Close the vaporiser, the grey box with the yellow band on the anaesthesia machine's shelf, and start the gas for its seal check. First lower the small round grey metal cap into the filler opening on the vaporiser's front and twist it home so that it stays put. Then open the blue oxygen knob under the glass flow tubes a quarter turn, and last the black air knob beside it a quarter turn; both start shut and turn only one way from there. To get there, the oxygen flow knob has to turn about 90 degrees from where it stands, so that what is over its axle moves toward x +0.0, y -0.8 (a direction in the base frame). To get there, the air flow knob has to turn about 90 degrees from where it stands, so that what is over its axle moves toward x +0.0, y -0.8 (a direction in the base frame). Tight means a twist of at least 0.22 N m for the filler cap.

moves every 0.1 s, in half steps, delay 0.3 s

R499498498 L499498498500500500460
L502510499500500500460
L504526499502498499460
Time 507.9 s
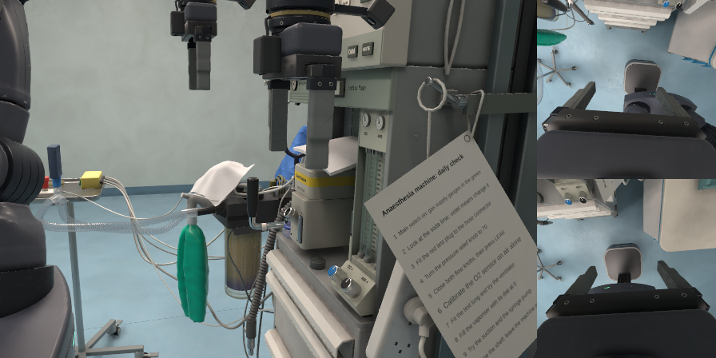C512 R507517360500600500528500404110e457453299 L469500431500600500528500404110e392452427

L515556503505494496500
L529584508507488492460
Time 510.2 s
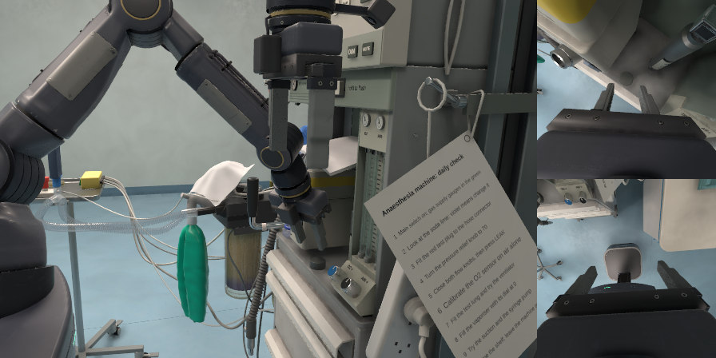C512 R507517360500600500528500404110e457453299 L524575445531589533572500431044e448469424

L497496500
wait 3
L502514503
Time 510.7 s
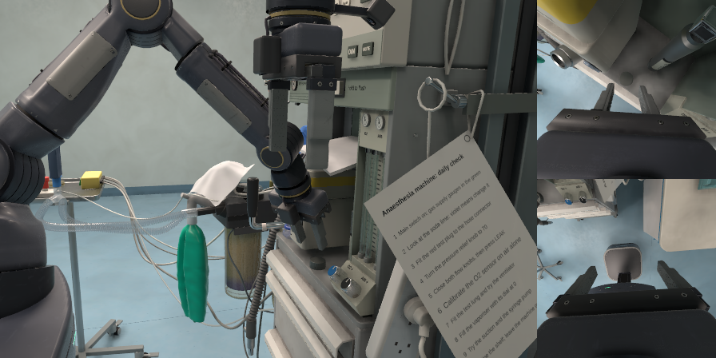C512 R507518360500600500528500404110e457453299 L524575445531589533572500431044e447469424

L506530508
L511542514
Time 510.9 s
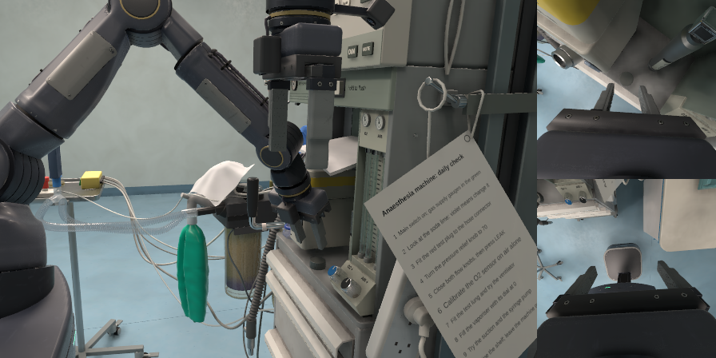C512 R507518360500600500528500404110e457453299 L523575445531589533572500431044e447469424

L513542513
L511536514500498500500
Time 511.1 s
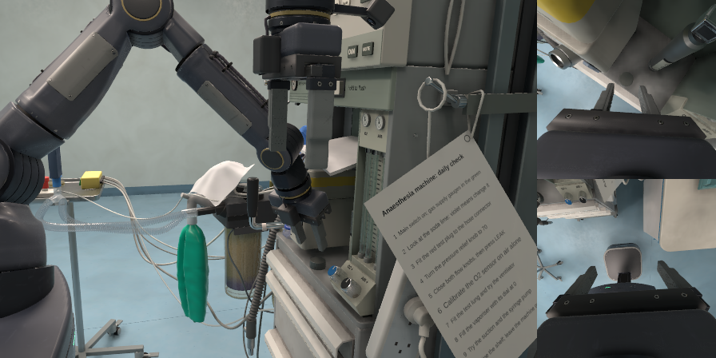C512 R507517360500600500528500404110e457453299 L524577446531589533572500431044e448470424

L509528511
L505520506500500500500
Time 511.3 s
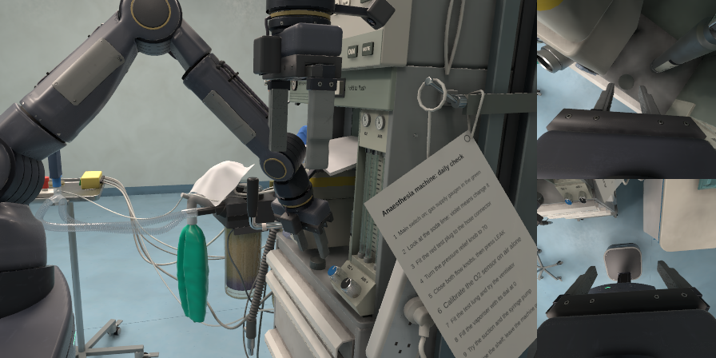C512 R507518360500600500528500404110e457453299 L526581447531589533572500431044e451472425

L502512503
hold
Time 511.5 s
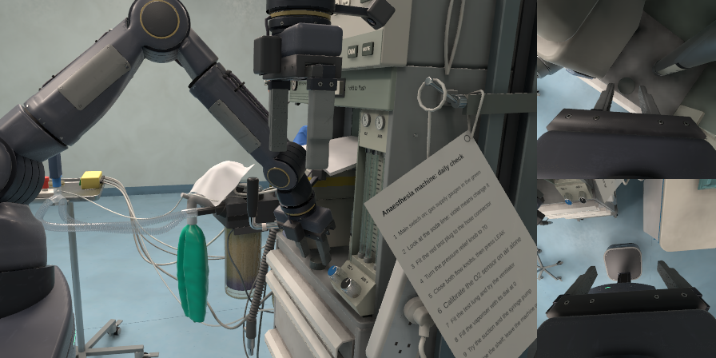C512 R507518360500600500528500404110e457453299 L527585449531589533573500432044e454475425

hold
L499498498500500500460
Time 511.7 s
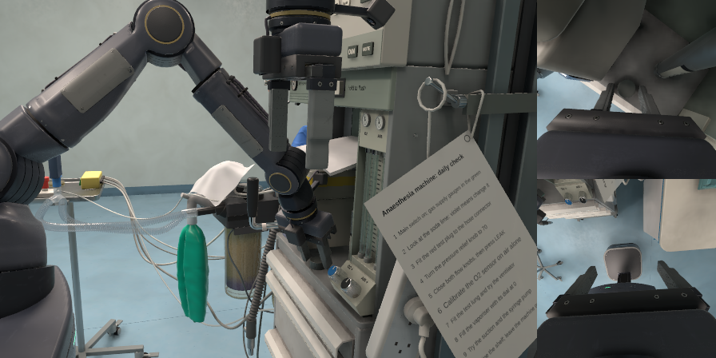C512 R507518360500600500528500404110e457453299 L527587449531589533573500431044e455477425

L499498498500500500460
L499500498500500500460
hold
L497498500
L497498500500500500467
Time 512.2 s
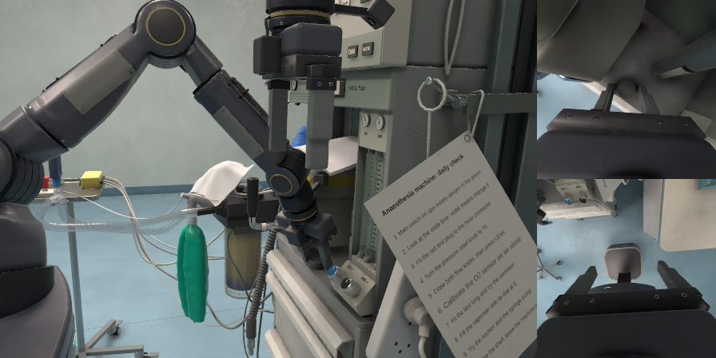C512 R507517360500600500528500404110e457453299 L528587449531589533573500431044e456478425

hold
hold
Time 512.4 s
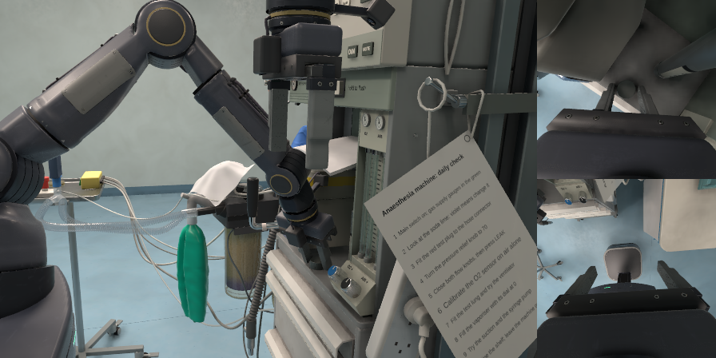C512 R507517360500600500528500404110e457453299 L528588449531589533573500431033e456478425

L485484494
L468470492499496498500
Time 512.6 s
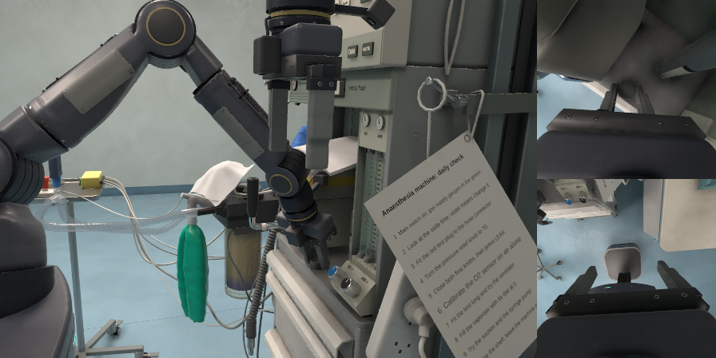C512 R507517360500600500528500404110e457453299 L527588449531589533573500431031e456478425

L448450492492480493500
L436444496483462491500
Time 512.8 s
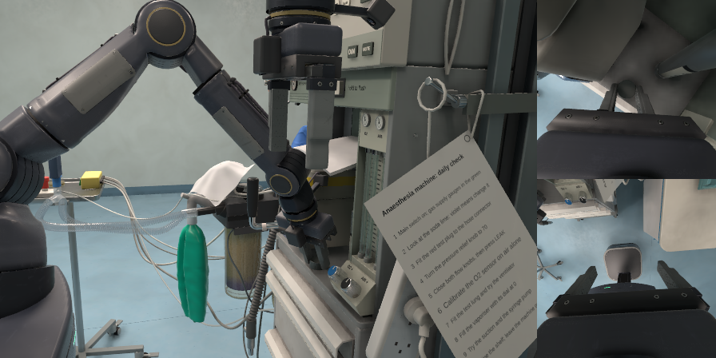C512 R507518360500600500528500404110e457453299 L527588449531589533573500431031e456478425

L438448502475444487500
L448456508469432483500
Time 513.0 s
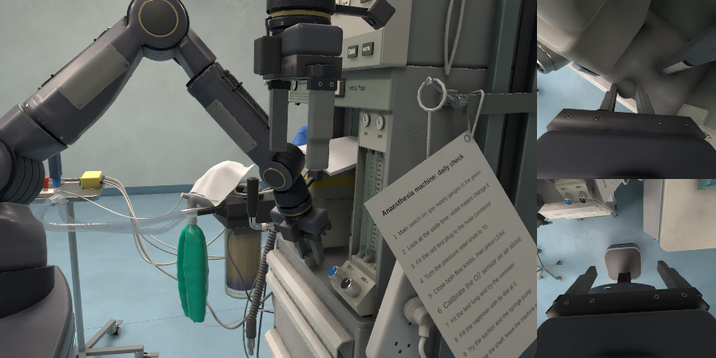C512 R507518360500600500528500404110e457453299 L523584448531589533574499433031e453475425

L457466510467426483500
L464470513465424481500e459482519
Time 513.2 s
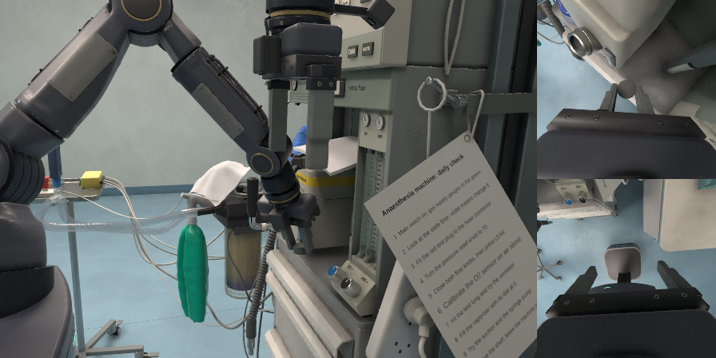C512 R507517360500600500528500404110e457453299 L517578448529590531584491446031e447469424

L468474515465422481500e464486518
L473474514465422481500e465488514
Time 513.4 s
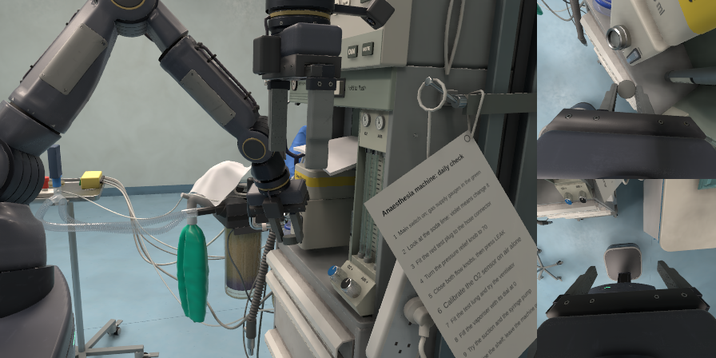C512 R507517360500600500528500404110e457453299 L512573449528592528594480471031e441465425

L474478512467424483500e470488511
L477478513467424483500
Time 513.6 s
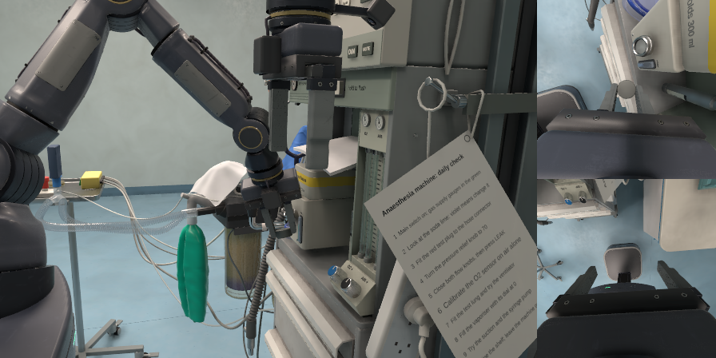C512 R507518360500600500528500404110e457453299 L508571451527593524596472501031e437463427

L478478514465424484500
L481480515464424483500
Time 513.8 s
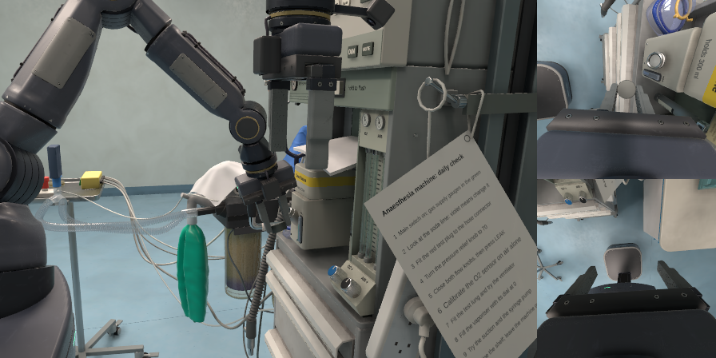C512 R507518360500600500528500404110e457453299 L506568452527594519589468531031e433461429

L485482517464424483500
L487482515464424483500
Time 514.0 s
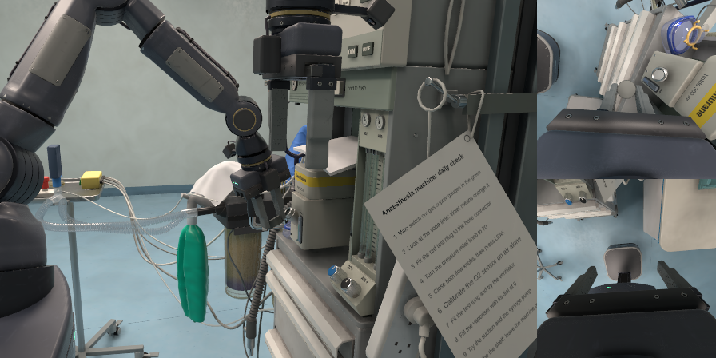C512 R507517360500600500528500404110e457453299 L503566454528595515575469558031e430460429

L489482516462424484500
L492482516461424482500
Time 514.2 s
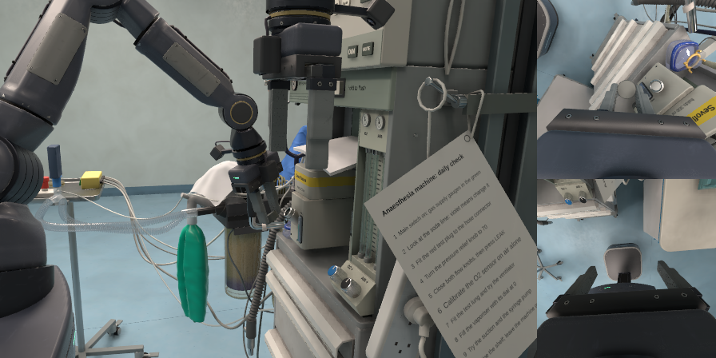C512 R507518360500600500528500404110e457453299 L502564455530595511554474580031e427459430

L496484518459424483500
L500486520459428483500
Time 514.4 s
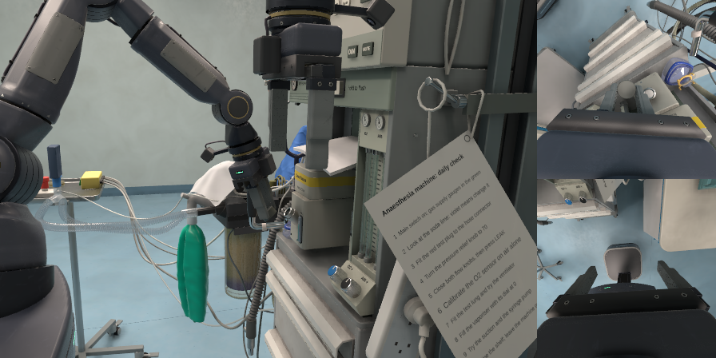C512 R507518360500600500528500404110e457453299 L501563457533594507528483594031e424458431

L506488521462432484500
L512490519467444487500
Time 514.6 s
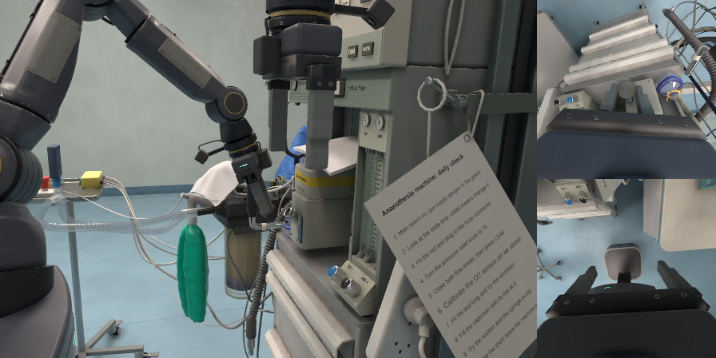C512 R507517360500600500528500404110e457453299 L500561459538593503501496600031e422458432

L517494515478462492500
L519498511488480494500
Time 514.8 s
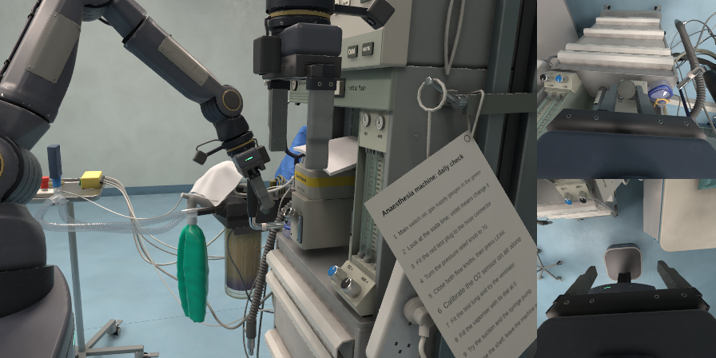C512 R507517360500600500528500404110e457453299 L500560461543590500475512596031e421458433

L511500504496492498500
hold
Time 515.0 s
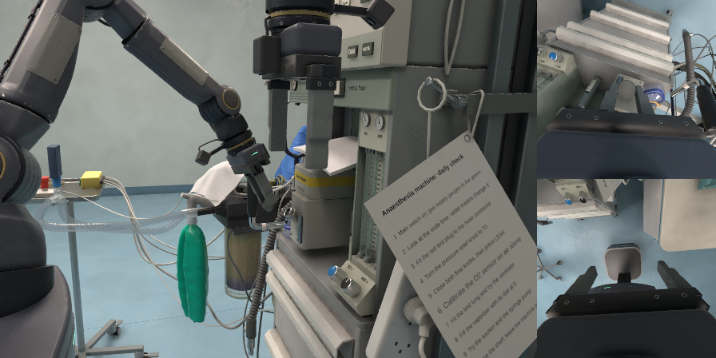C512 R507517360500600500528500404110e457453299 L502559463546589498458524588031e420458434

L499498498500500500500
hold
